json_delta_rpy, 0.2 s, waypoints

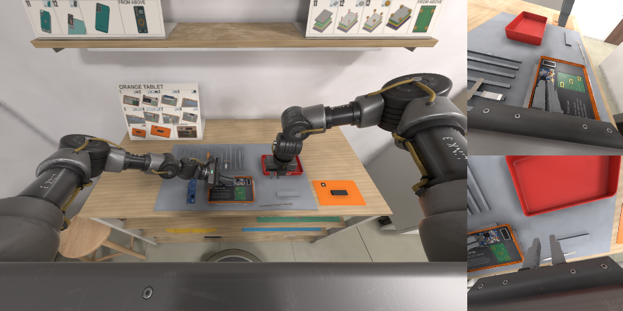R 468 -178 83, 0 0 -100, 1 -100 0, 19. L 483 12 27, 2 -87 -49, -100 -1 -1, 3. Base. Head 0 52. Camera 125 0 669, 62 0 -79, 0 -100 0

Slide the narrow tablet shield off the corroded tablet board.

{"right": {"position": {"x": 0.3, "y": 0.0, "z": 0.0}}, "left": {"position": {"x": -6.5, "y": 1.1, "z": 6.4}, "rotation": {"roll": 0.3, "pitch": 0.1, "yaw": 0.2}, "grip": 0.05}}
